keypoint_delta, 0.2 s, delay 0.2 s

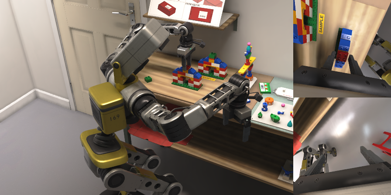R 274 915 1119, 0 100 0, 45 0 -89, 110. L 140 950 1714, 0 100 0, -55 0 -83, 41. Base. Camera 1074, -4 55 83, 100 8 0

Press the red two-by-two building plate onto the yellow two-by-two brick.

R500500500 L500484500 B500500500
